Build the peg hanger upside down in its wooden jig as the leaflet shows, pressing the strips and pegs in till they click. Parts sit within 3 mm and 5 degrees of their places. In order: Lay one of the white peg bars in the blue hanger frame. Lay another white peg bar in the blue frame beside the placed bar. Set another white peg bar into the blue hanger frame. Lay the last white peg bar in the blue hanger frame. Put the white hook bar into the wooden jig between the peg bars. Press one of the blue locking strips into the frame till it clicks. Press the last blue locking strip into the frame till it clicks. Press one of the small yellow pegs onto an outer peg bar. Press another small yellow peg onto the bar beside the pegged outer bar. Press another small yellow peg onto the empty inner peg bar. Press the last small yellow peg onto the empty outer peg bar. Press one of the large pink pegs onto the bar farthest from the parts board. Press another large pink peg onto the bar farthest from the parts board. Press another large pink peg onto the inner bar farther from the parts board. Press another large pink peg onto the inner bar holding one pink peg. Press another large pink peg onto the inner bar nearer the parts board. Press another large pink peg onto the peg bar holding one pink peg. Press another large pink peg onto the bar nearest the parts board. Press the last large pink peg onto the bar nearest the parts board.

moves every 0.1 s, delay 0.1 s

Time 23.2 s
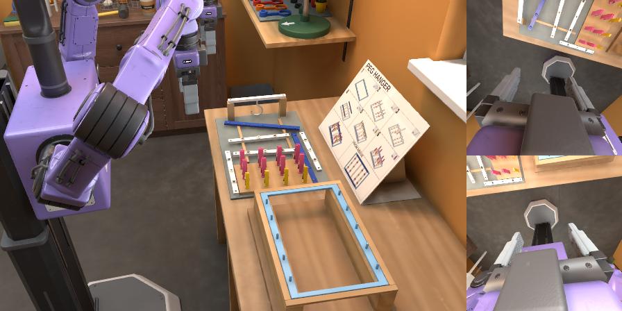C537 R471628468500600500522500403094e452590388 L475640572500600500522500403094e408576523

hold
B500500498
B500500493
B500500486
B500500479
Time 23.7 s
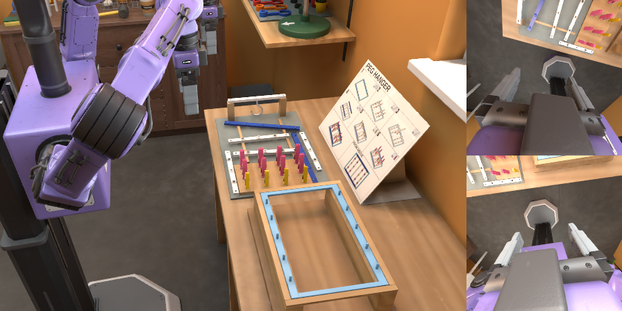C537 R471628467500600500521500402094e452590388 L477640571500600500521500402094e408576523

B500500472
R500500499 B500500466
L501500499 B500500460
B500500454
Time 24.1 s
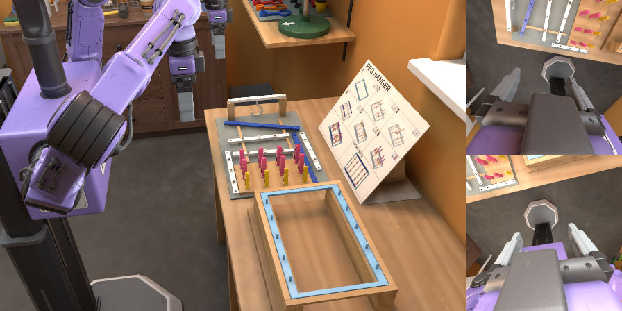C537 R470628459500600500512500401094e445590382 L485640562500600500512500401094e412576520

R500500499 B500500448
B500500443
B500500438
B500500433
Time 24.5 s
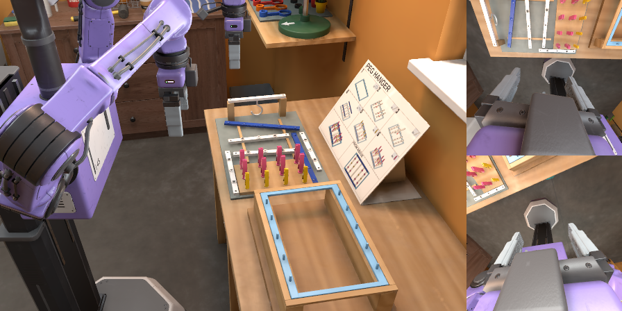C537 R467628445500600500496500400094e430590374 L498640544500600500496500400094e419576515

L500500499 B500500429
B500500425
B500500422
B500500420
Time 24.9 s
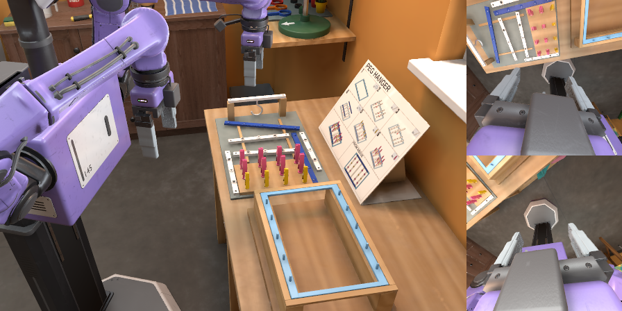C537 R457628425500600500472500404094e402590364 L512640513500600500472500404094e429576503

B500500418
R499500500 L499499500 B500500416
B500500414
B500500414
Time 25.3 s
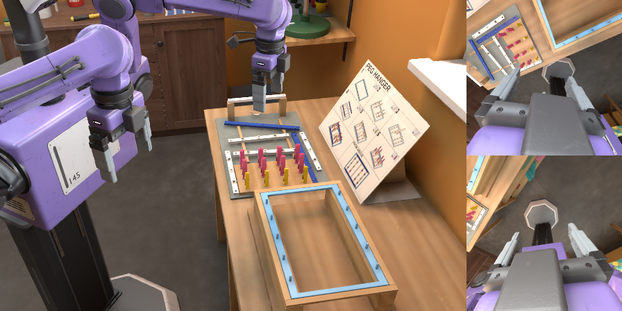C537 R445628410500600500452500412094e382590362 L517640483500600500452500412094e434576494

B500500414
B500500415
B500500416
B500500418
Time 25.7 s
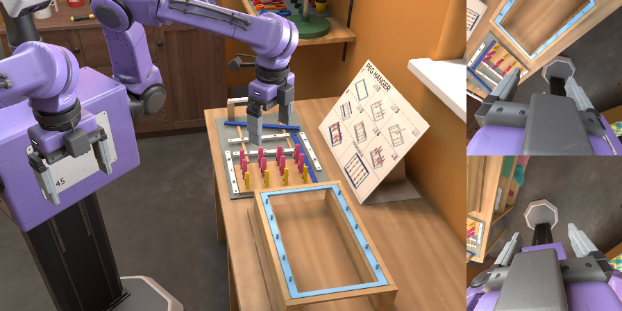C537 R427628395500600500431500427094e353590366 L516640448500600500431500428094e437576480

B500500420
B500500423
B500500427
B500500431
